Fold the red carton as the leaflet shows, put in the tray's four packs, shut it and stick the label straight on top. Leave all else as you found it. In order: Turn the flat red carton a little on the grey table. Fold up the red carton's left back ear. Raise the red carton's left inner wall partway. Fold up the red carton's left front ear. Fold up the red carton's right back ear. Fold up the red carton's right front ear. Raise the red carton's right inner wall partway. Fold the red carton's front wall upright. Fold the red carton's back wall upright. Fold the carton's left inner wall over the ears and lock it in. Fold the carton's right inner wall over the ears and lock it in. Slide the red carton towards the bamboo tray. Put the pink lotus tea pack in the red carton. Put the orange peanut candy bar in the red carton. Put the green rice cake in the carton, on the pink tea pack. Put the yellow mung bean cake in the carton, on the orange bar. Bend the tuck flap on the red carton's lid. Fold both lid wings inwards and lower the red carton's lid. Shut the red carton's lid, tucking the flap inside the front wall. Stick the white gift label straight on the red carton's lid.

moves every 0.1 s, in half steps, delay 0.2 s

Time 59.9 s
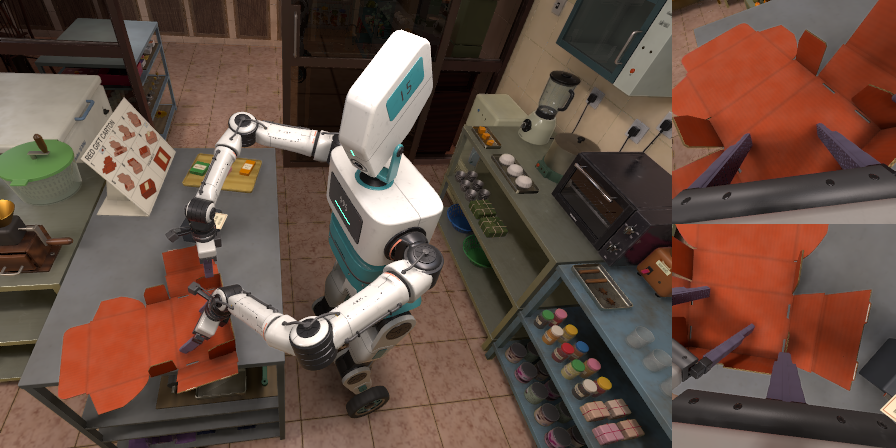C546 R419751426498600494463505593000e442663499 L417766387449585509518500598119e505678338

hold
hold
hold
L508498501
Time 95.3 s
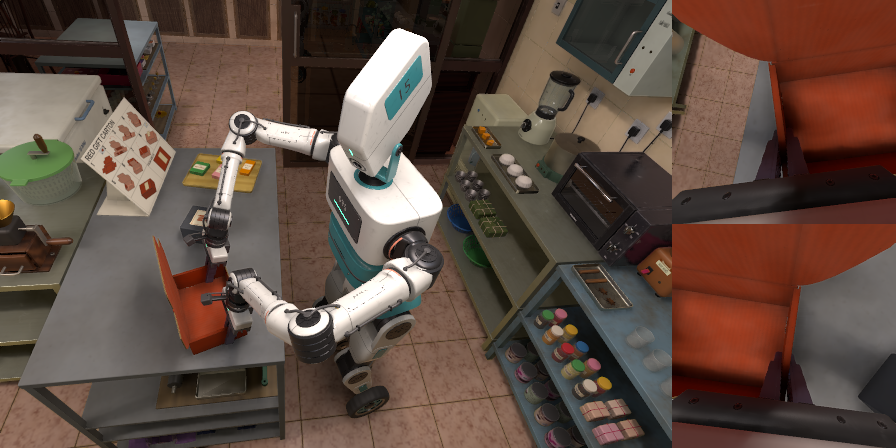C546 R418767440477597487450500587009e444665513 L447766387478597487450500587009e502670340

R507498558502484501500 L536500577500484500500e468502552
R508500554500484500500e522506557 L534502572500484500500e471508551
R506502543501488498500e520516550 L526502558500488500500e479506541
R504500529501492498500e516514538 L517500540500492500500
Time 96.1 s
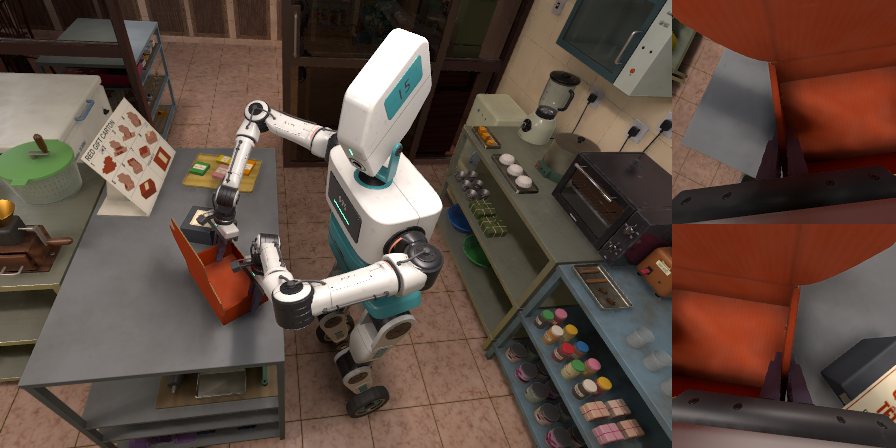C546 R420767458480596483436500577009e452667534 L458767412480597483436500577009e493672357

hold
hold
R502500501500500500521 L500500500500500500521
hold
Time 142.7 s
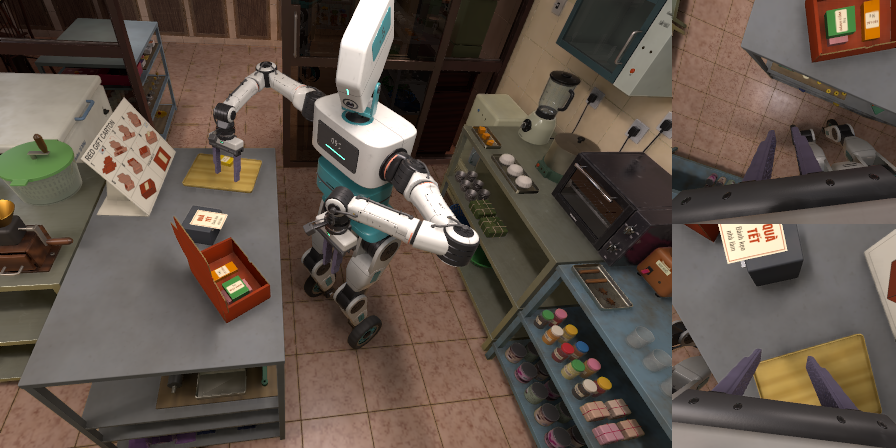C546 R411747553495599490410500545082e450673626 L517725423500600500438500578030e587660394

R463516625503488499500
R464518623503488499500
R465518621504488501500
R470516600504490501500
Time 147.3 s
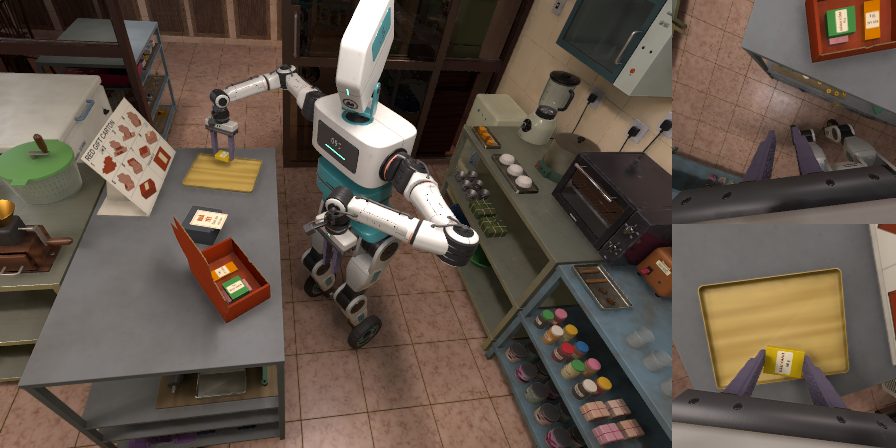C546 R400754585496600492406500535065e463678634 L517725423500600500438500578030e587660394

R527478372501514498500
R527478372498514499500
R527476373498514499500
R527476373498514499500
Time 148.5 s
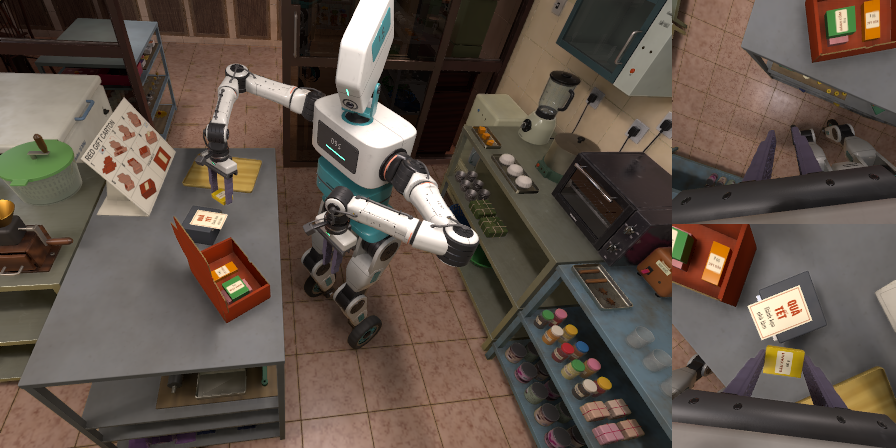C546 R418740501495600494421500562065e422660579 L517725423500600500438500578030e586660394

R527498372497514501500e502494371
R525502371500512500500
R525506371500512500500
R525508373497512501500
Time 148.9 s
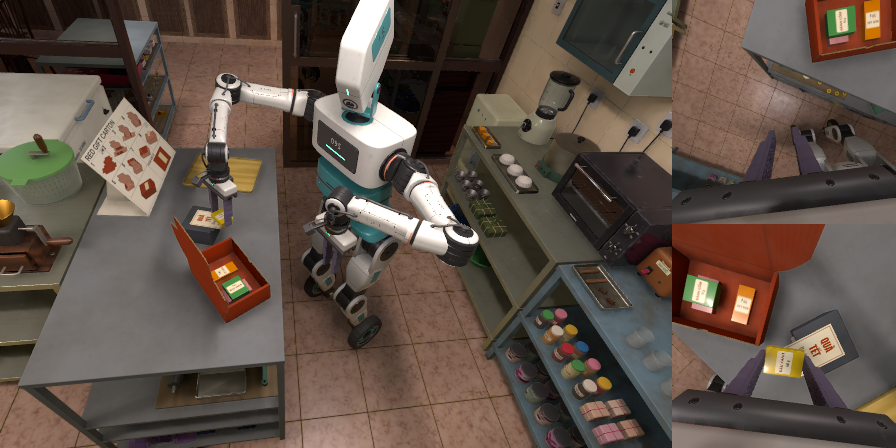C546 R423740473494600495428500570065e422658550 L517725423500600500438500578030e586660394

R524512381497512501500
R516526402497510501500e544520407
R506544430497506501500
R495562460497504501500
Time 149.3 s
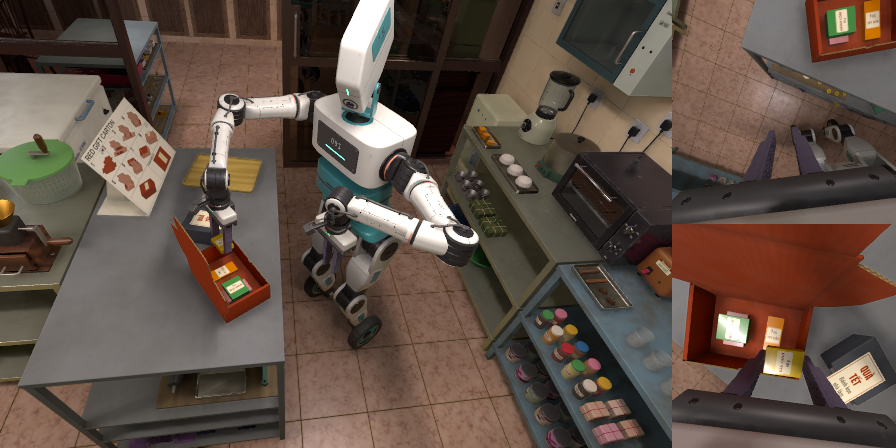C546 R429743447494600495435500576065e431663525 L517725423500600500438500578030e586660394

R487572483
R488564493
R491548497
R496532499
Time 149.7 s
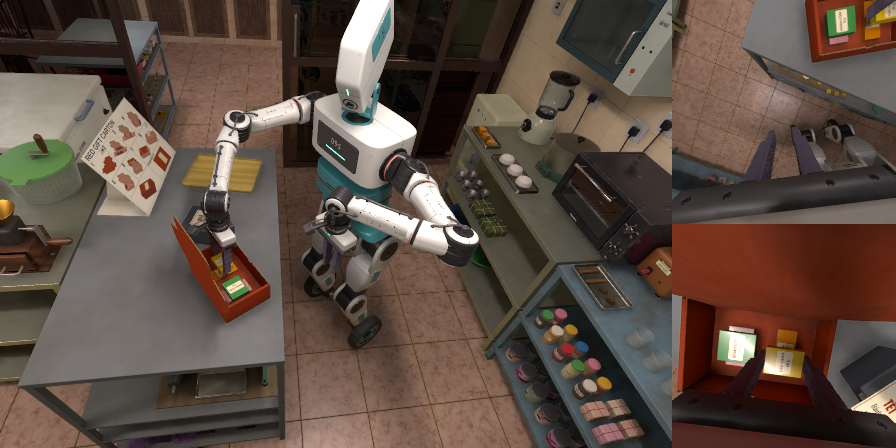C546 R427758441494600495436500577065e435672518 L517725423500600500438500578030e587660394

R498520499
R497510501
hold
hold
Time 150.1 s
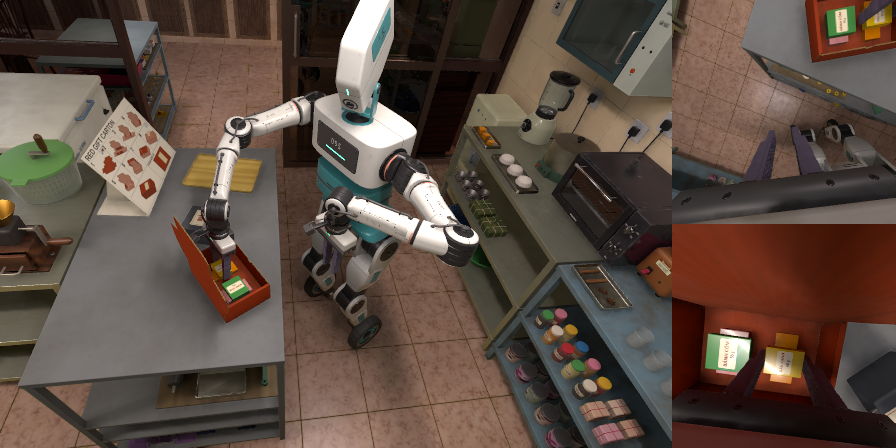C546 R427762441494600494436500577065e435675518 L517725423500600500438500578030e587660394

hold
R500498500500500500512
hold
hold
hold
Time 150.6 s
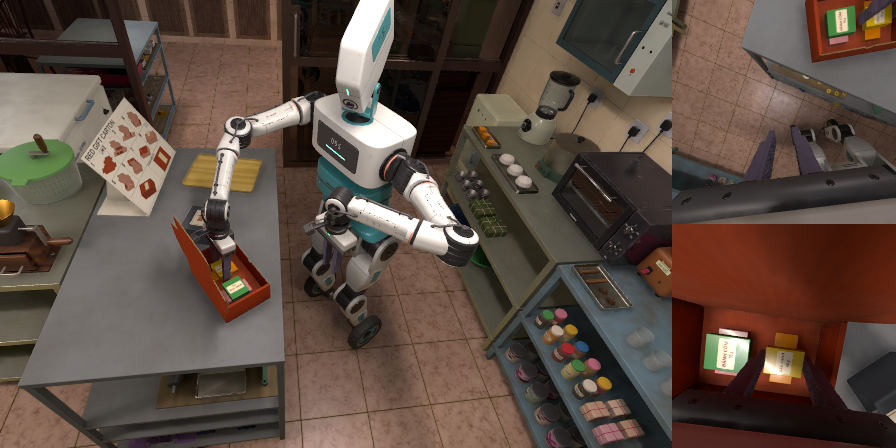C546 R427762441493600494436500577077e435675518 L517725423500600500438500578030e587660394

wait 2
R502480501
R504444506e492462510 Le500498500
R501424509e489452513
R490430511e490460516
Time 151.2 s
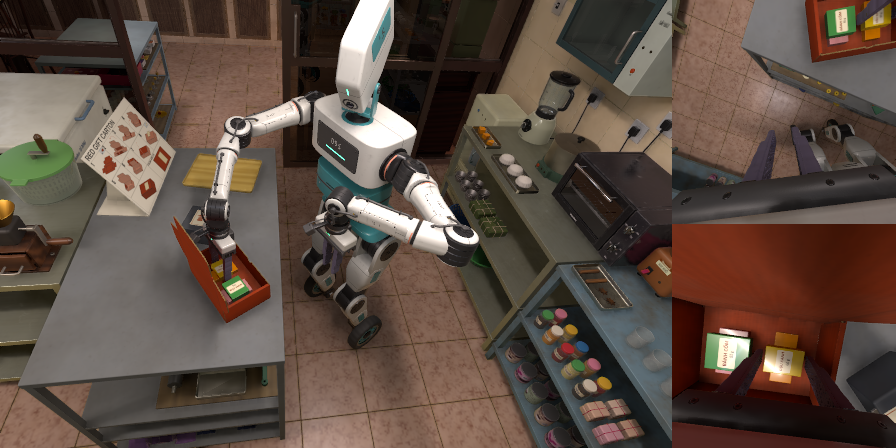C546 R427759441494600494436500577077e434671519 L517725423500600500438500578030e587660394

R477458511
R464490510
R469510508
R486522503
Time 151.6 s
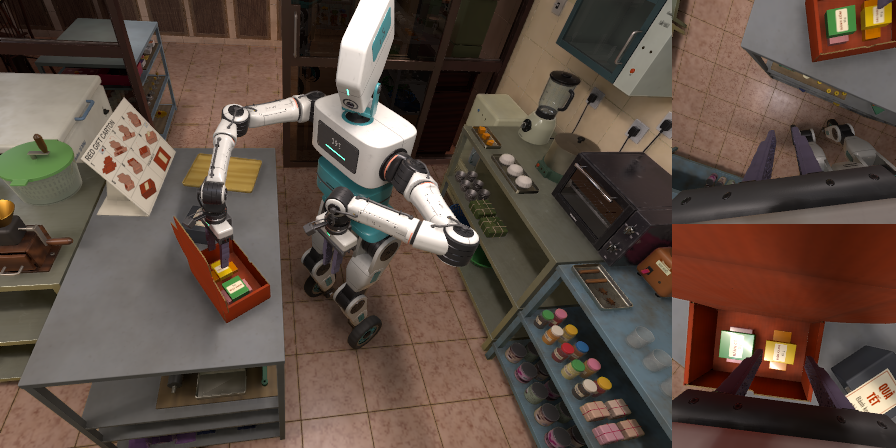C546 R424747444493600494436500577077e432666522 L517725423500600500438500578030e587660394

R496524501
R500526500
R500530500
hold
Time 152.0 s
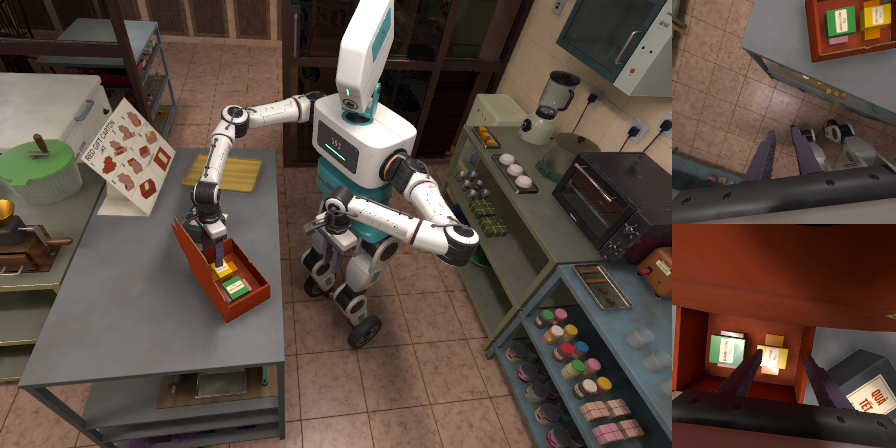C546 R421749445493600494436500577077e432668522 L517725423500600500438500578030e587660394

R500528500
hold
hold
R503492503497498497522 L452514491496500505500
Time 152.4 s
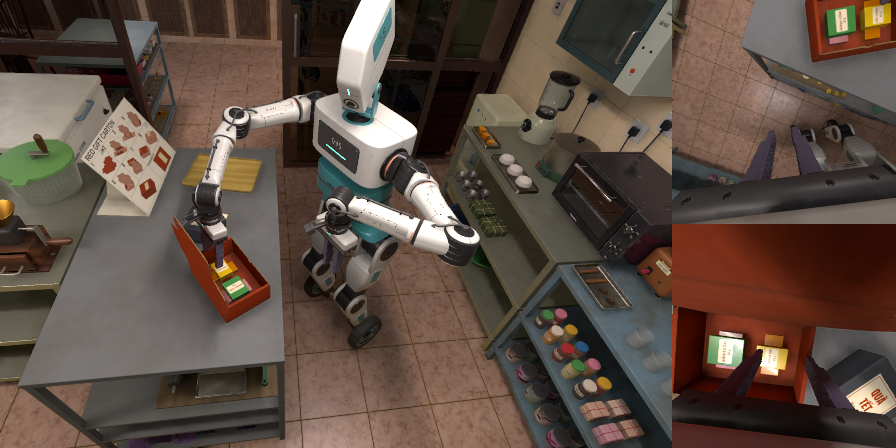C546 R421750444492600496436498577077e433668520 L517725423500600500438500578030e587660394

R505458504 L406526483493498508500
R506432502496490501500e491456520 L392530482490498509500
R511428504498480506500e495454513 L394528483490498511500
R515436501502468511500e502460507 L394530483491498514500
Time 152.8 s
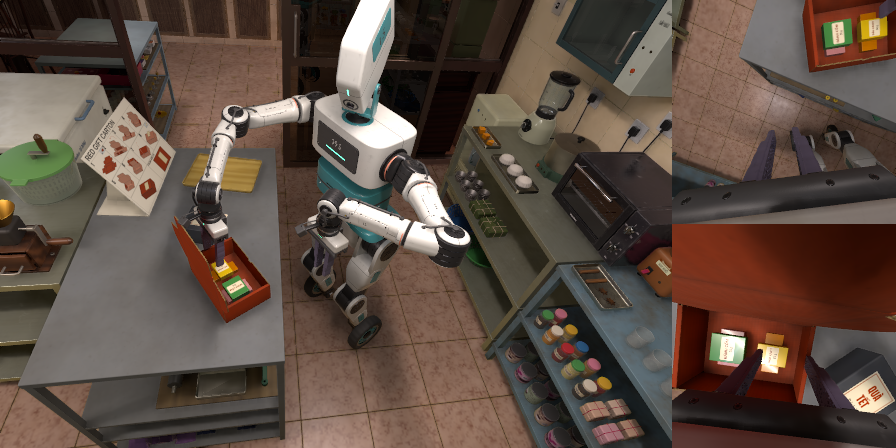C546 R421744445493600495435499576095e432664523 L504729421497600497437500578030e574659393

R513444498505458515500e506464500 L392532482491500514500
R513448498505454517500e506464502 L392532482491500514500
R513448498504454518500e506462506 L394530483491498514500
R513448500504454518500e505464508 L406532483491498512500
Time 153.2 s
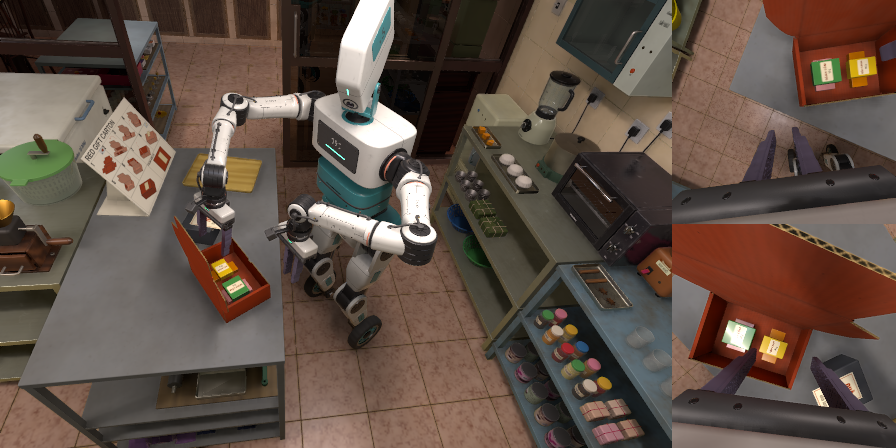C546 R425730445485599494418491556099e432655524 L481735417488599490436500577030e556661395

R513448498505454517500e505466508 L421534484492500510500
R512446496505454517500 L443538486493500508500
R509448493505454517500 L465542490
R503448491505454517500 L480544491
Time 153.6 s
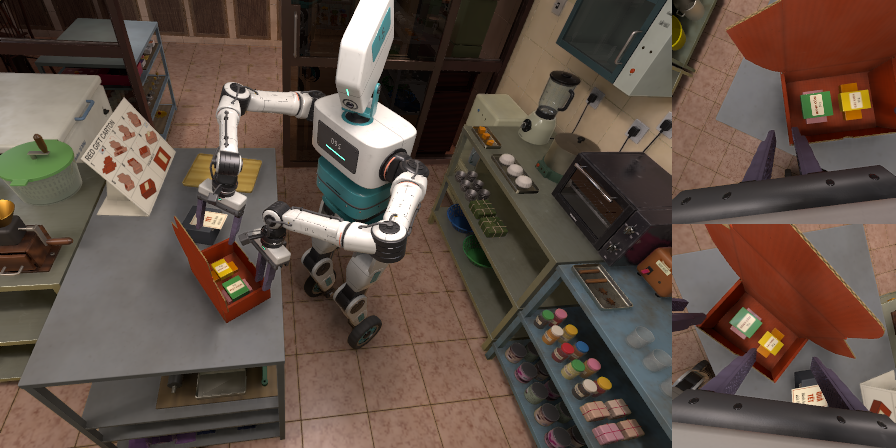C546 R427719445474596490406477524099e434647526 L463743414482597484436500577030e543665398

R497448486506454519500 L486546491
R490448480504454518500 L491546490
R488448474505452517500e509476505 L492542493e492516504
R485448476505454517500 L495526496
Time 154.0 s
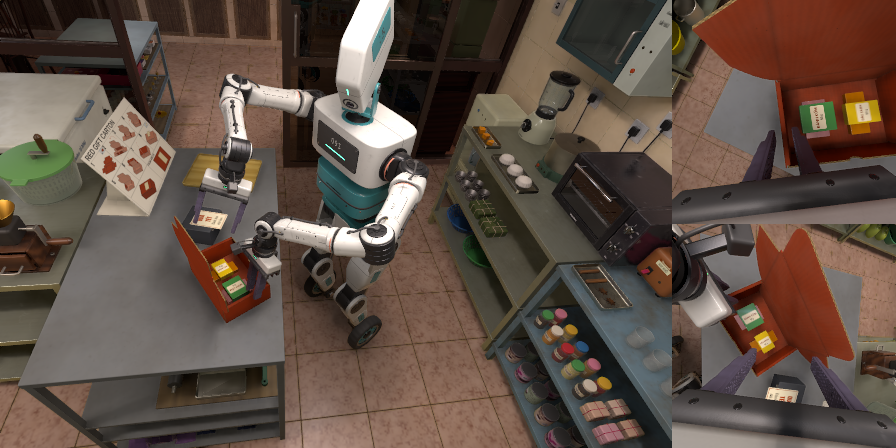C546 R428707442466592482407464489099e435642528 L458752412481597483436500576030e540671399

R485450476504454518500
R484448475504454518500
R485452476505456517500 L500500500
R491470484503472510500
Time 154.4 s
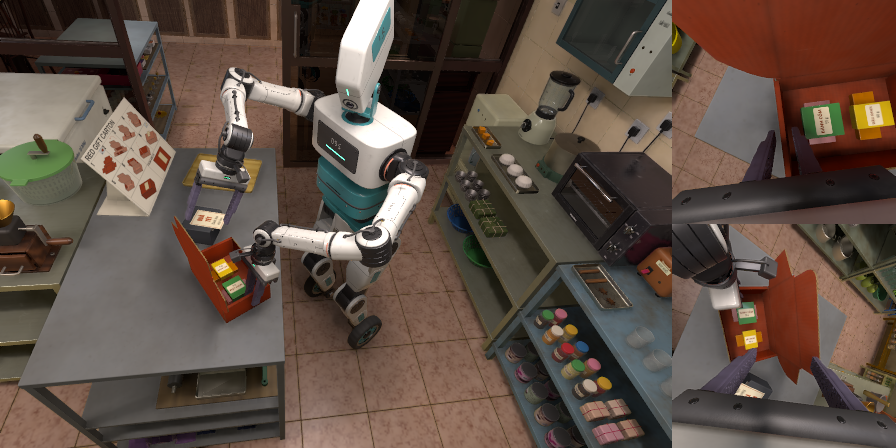C546 R424694436462588472425453453099e436638529 L458757411480597483436500577030e539672400

hold
hold
hold
R490524492 L500500500500500500470
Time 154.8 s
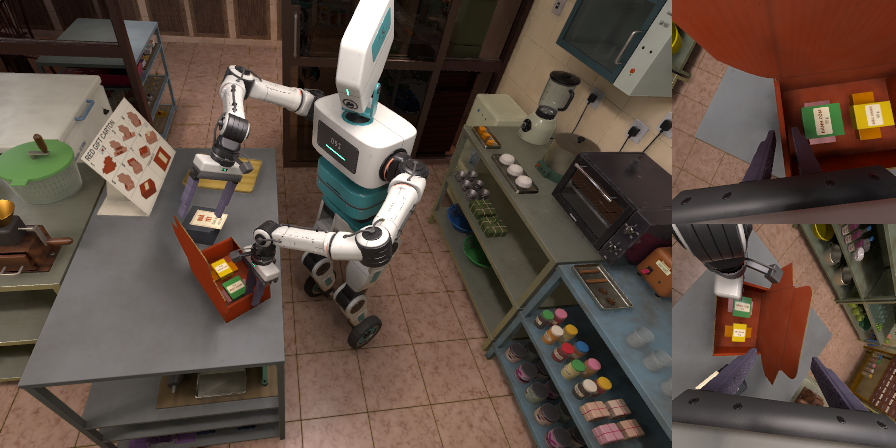C546 R423691434462587468434451444099e436638530 L457757411480597483436500577030e539672400

R478548486
R473560482e494526487
R473556482
R475554480
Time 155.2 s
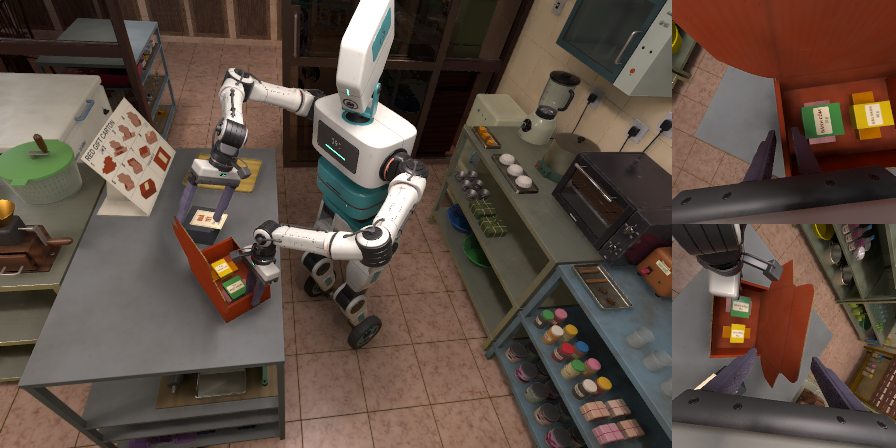C546 R419699432462587468433451444099e435642528 L457757411480597483436500577009e539671400

R476552483
R485532488
R495510496
hold
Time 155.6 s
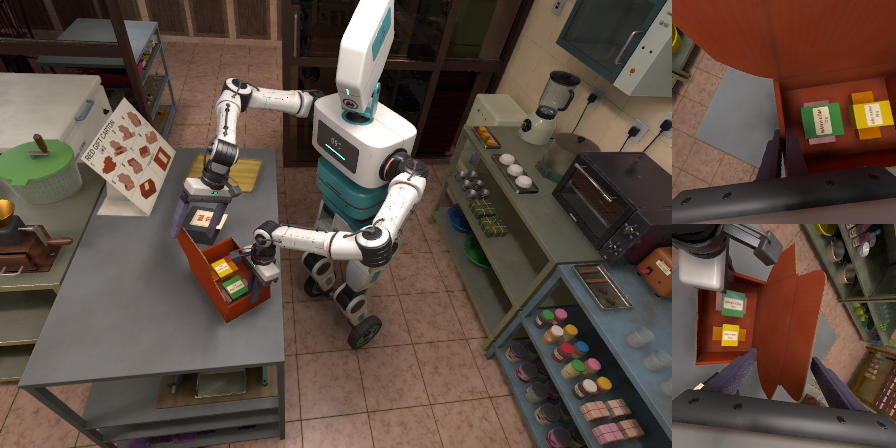C546 R414709428462587468433451444099e434648525 L457757411480597483436500577008e540671400

hold
R500500500499500502460
R500500500499500502460
R499500502500500500460
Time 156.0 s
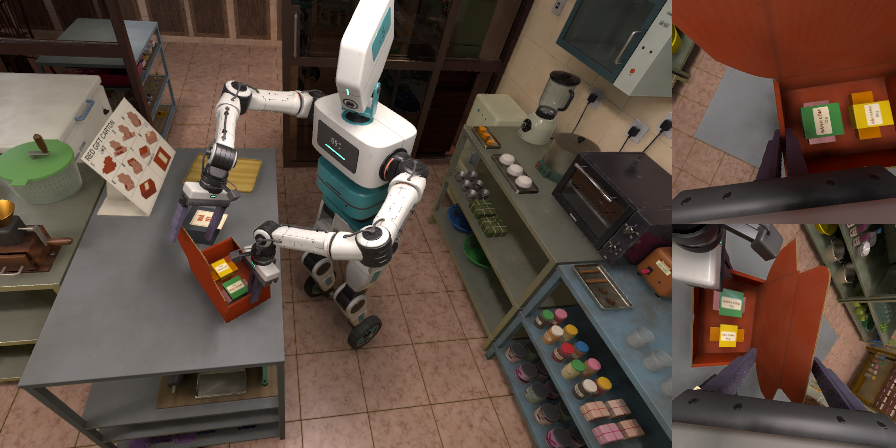C546 R414709428462587468434450444099e434648525 L457757411480597483436500577008e540671400

hold
R500500500500500500460
R500502500500500500460
R501502498500500500460
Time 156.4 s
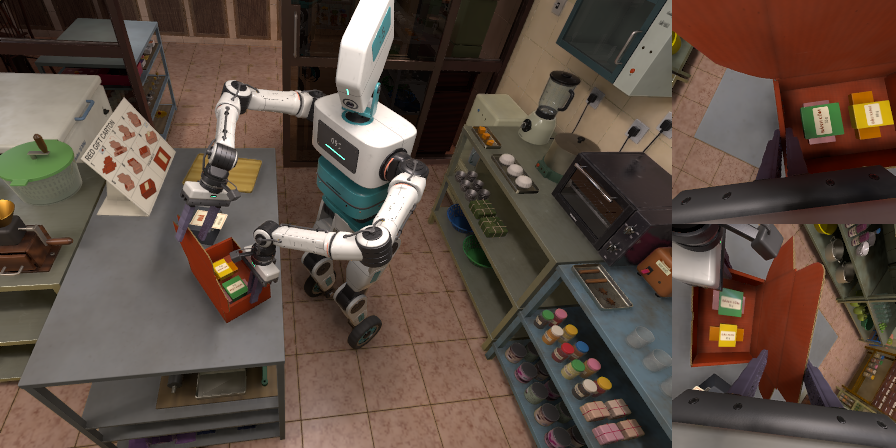C546 R414709428462587468434450444059e434648525 L457757411480597483436500577008e540671400

R500500500500500500460
R502500501500500500460
R500502500500500500472
R498500499
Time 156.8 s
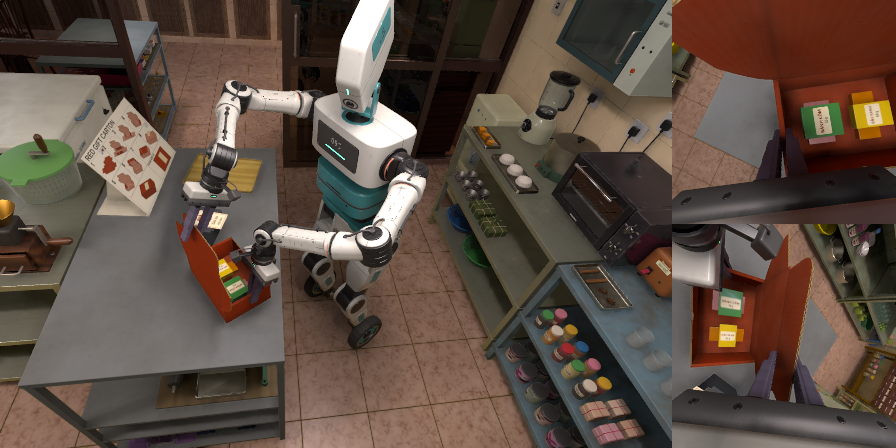C546 R414709428462587468434450444020e434648525 L457757411480597483436500577008e540671400

hold
hold
hold
hold
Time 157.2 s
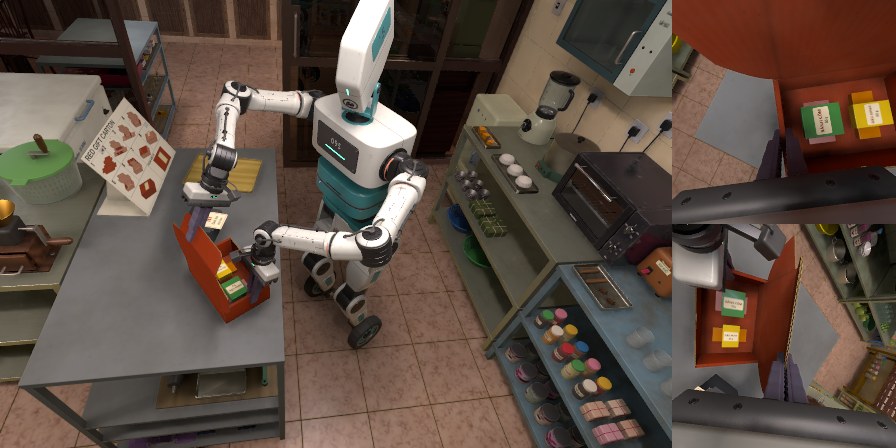C546 R415709428463587468433451444002e434648525 L457757411480596483435500576008e539671400

hold
R498498499496502505500
R502498501491502512500
R503498503485500518500
R507498505480500525500e492482527
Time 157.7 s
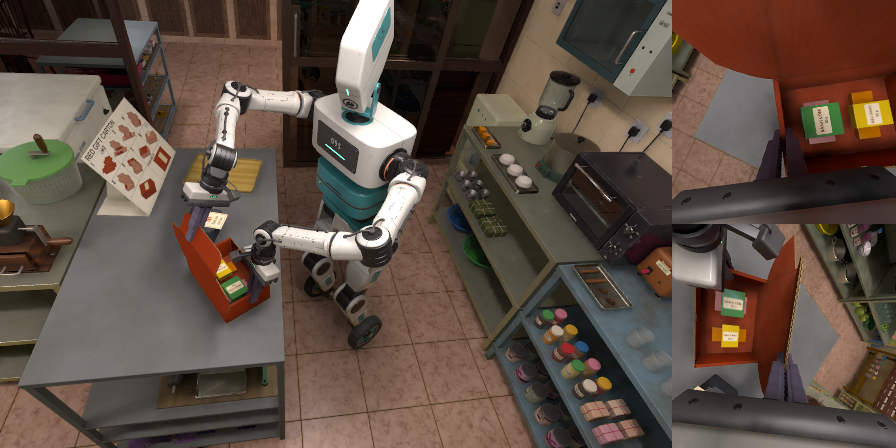C546 R415710428461586467434449445002e434648526 L457757411480596483435500576008e540671400

R508498507476500530500
R510500508476500530500
R508500507476502530500
R506500506476502530500
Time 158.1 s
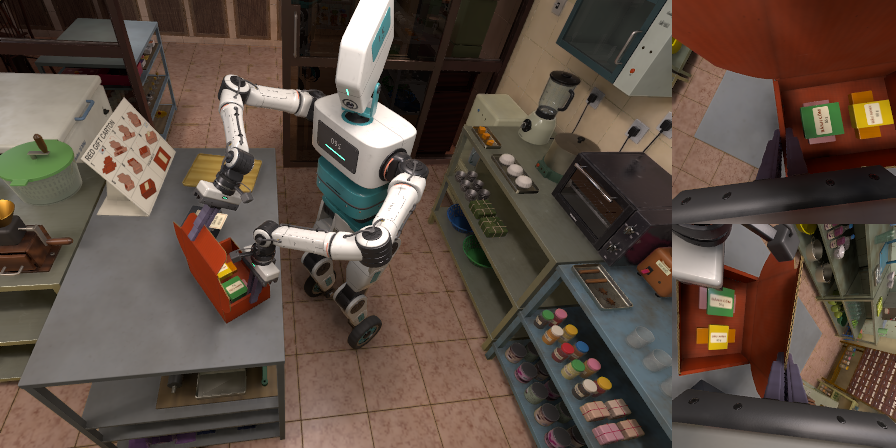C546 R417710430445569453447428455002e432645531 L457757411480597483435500576008e539672400

R506500506477500528500
R506500506477500528500e503512486
R507500505480500527500e505516481
R508500503484500522500
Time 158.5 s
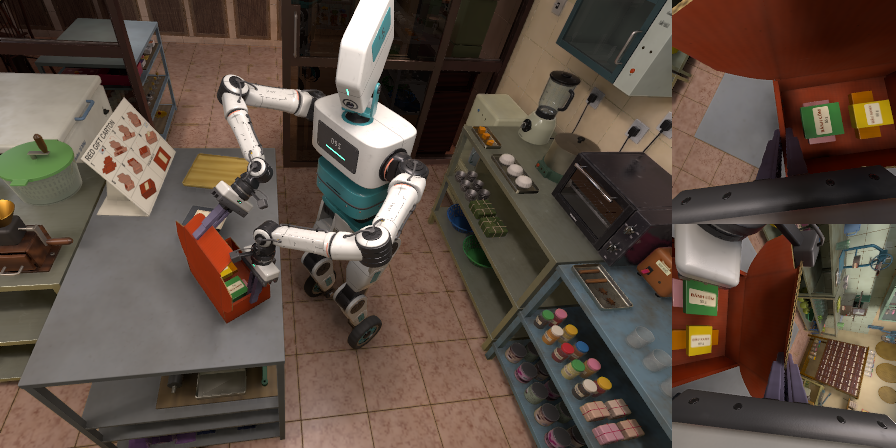C546 R418710431434550444462413468002e431648530 L457757411480597483436500576008e539672400

R505500504485502518500
R503500503485502518500
R504500501488500515500
hold
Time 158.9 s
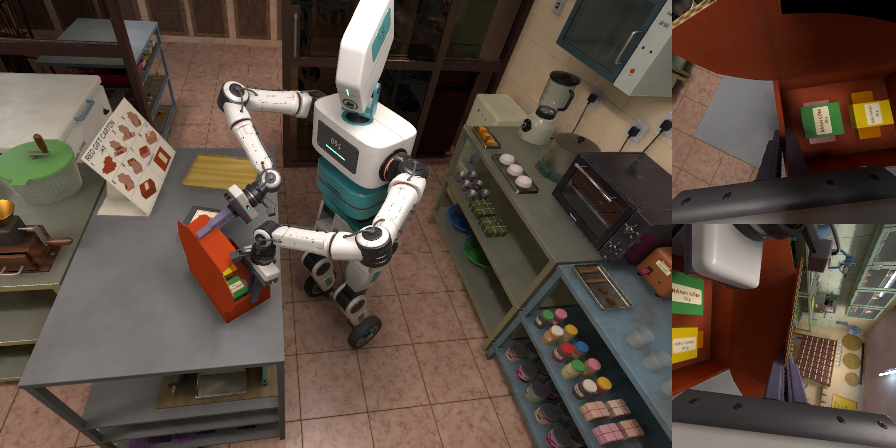C546 R420711432428532439476405480002e432653527 L457757411480597483436500577008e540672400

R500498500
hold
hold
hold
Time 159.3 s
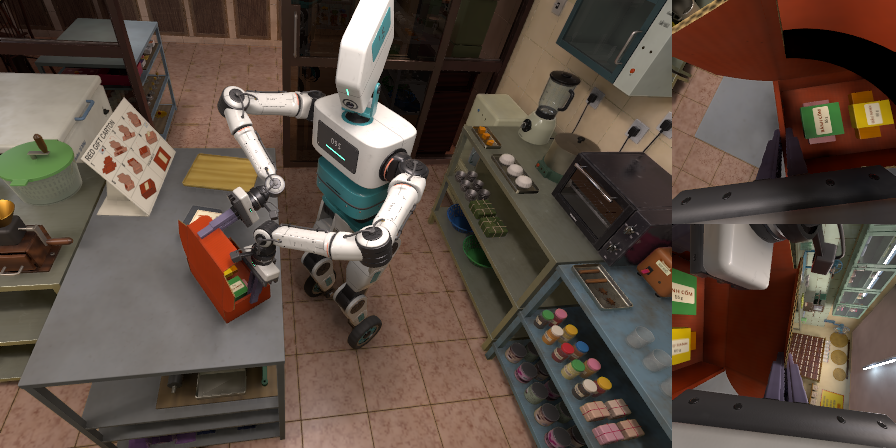C546 R420711432427527438480404483002e432654526 L457757411480597483436500576008e540672400

hold
hold
R500496500
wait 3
R500498500497500501540 L500500500501500498528
R500498500497500501540
R500498500499500502540
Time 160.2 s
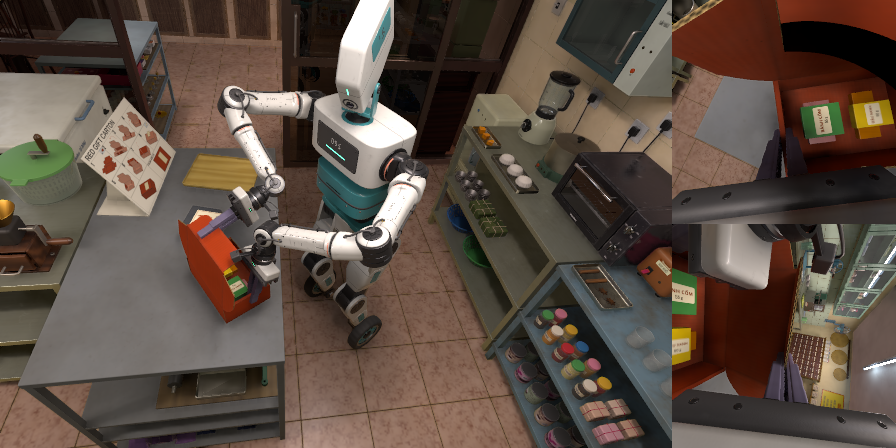C546 R420711432426527438479404483002e432654526 L457757411480596483436500577008e540672400

R502502501499500502537
L500500500500500500500
R500504500500500500500
R496502499508500490500
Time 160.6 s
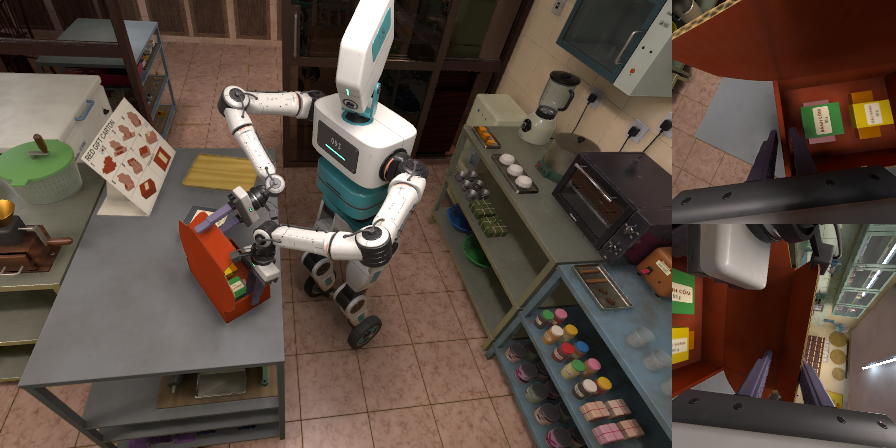C546 R420710432426525438481403484050e432654526 L457757411481597483436500577036e539672400

R491498495521500476500
R486490491529502466500e501452526 L503480503
R489488490533500461500 L509446510500502500500
R491486495531500460500 L512424509500510500500
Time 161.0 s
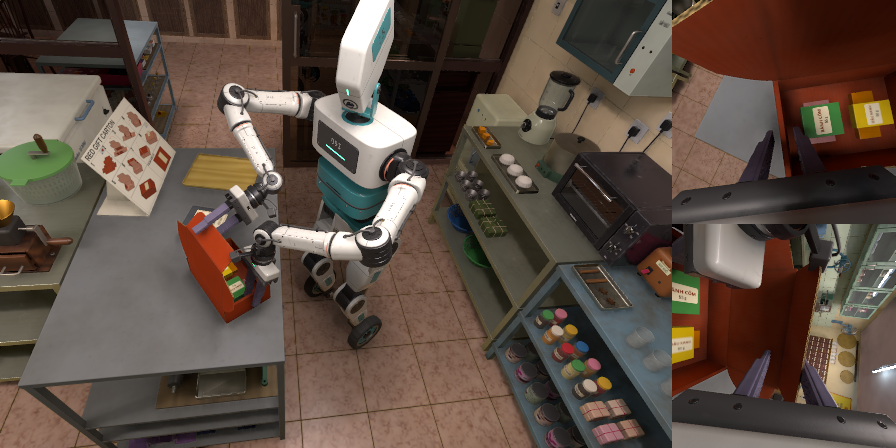C546 R418710432430540441469409474050e432648530 L458757411481597483436500576036e540671400

R491484501530500464500 L508428501498522499500
R488476515526498469500 L503438486496534499500
R487464536520498475500 L497446478494544498500e521472495
R482460555516500480500 L497448473492548497500
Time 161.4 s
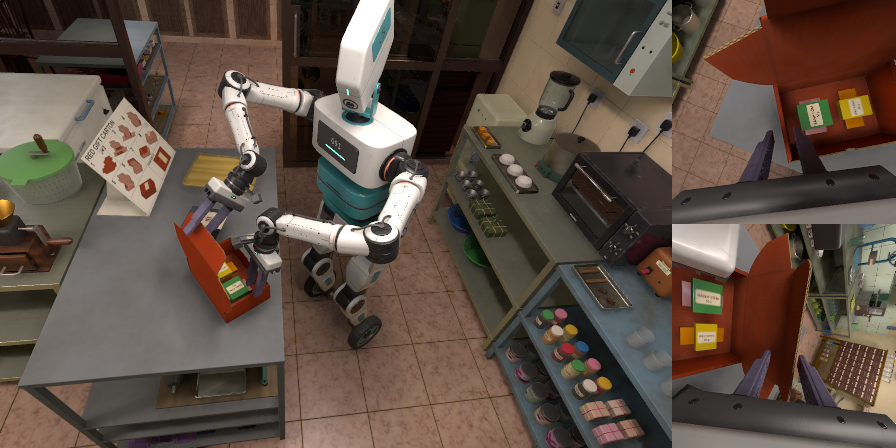C546 R416706431447573456445431453050e432642533 L459740411478596485448502586036e545664398

R479460565512500483500 L497450473492550497500
R472476560511498481500 L496450471494550498500
R463498548513496475500e485508537 L496450471494550498500
R454518539513496471500 L496450471494550498500
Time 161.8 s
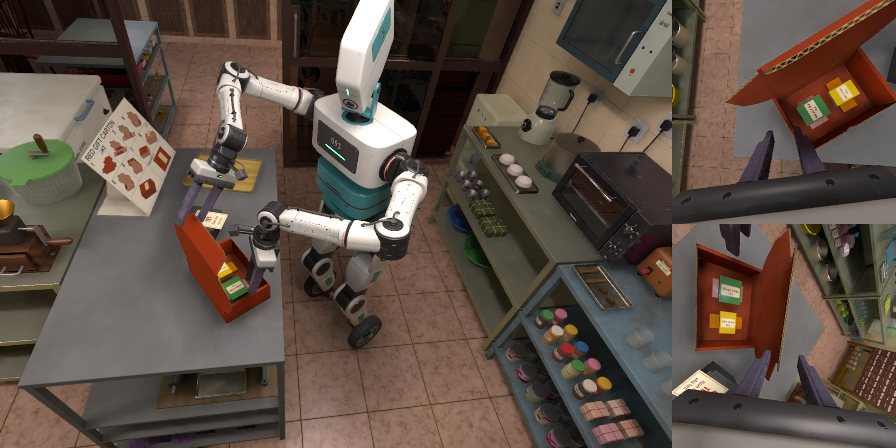C546 R412698443457582462437443447050e429640544 L459730406475596488479506597036e549660397

R449530535512496468500 L496452471492550497500
R449538530512496468500 L493452472492550497500
R450538527512496468500 L491456471492550497500
R459536519510494474500 L487466472494550498500e485488507
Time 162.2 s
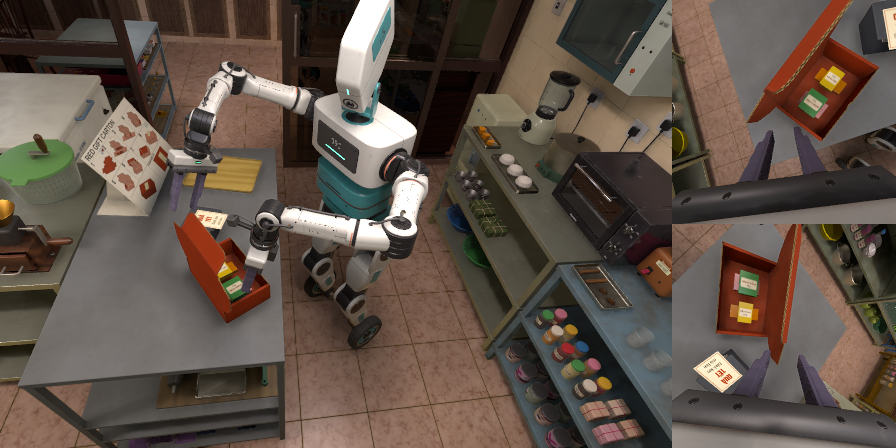C546 R402702451479593469428464441050e426646546 L458719400473596494516511598036e551658397

R471534511507496481500 L481476470494550498500
R482530502504498489500 L473486469493550495500
R491528495504500495500 L467498469493550495500
R497528490 L467508473493544495500
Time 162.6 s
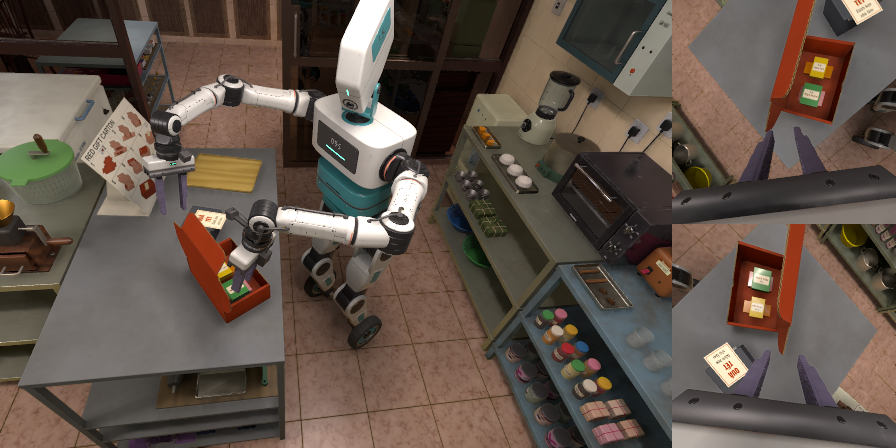C546 R394710455498597475425482437050e426653540 L454712393474597500552514585036e545657399

R498528489 L473516480494534498500
R498526489500500500500 L479522488496520499500
R500528487501500498500 L486530493498508499500
R500528487e504508482 L490534498497502501500
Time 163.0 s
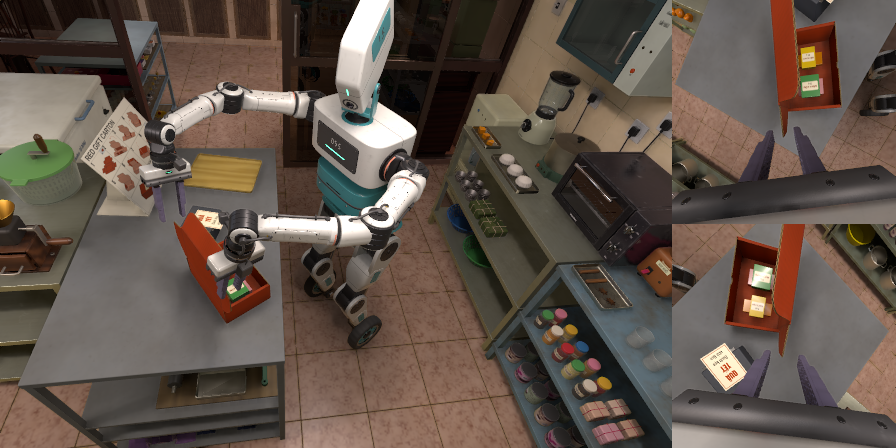C546 R393716453499597476425484436050e426657536 L448715388478597504574514565036e535659403

R500528487503500499500 L492536499
R501520492 L494526500
R499510496
L500502500
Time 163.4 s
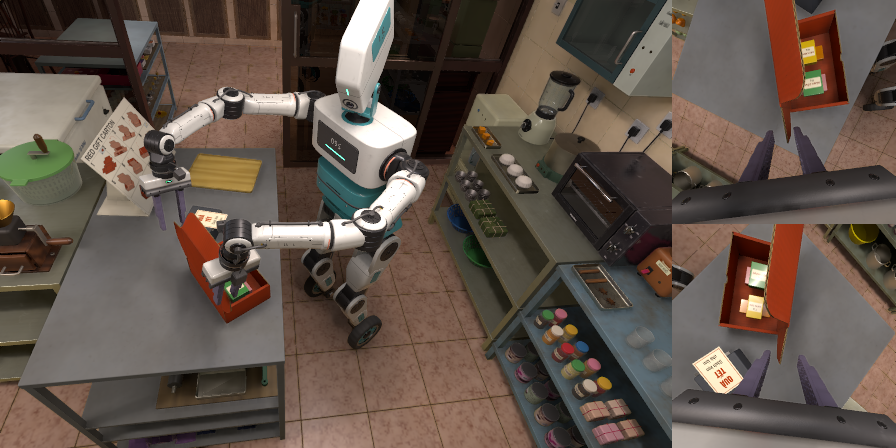C546 R394722450501597478424486436050e427659532 L446722388478597504576515564036e533663403

hold
hold
R500500500 L500500500
R500500500500500500460 L500500500500500500464
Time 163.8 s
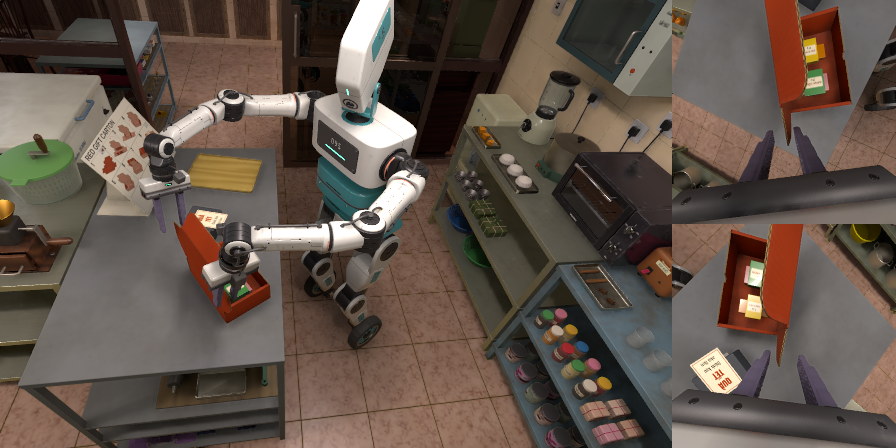C546 R393722450500597478424486436050e428659532 L446723388477597504576515564036e533663403

R500500500500500500460
R500500500500500500460 L500500500
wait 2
R500500500500500500472
hold
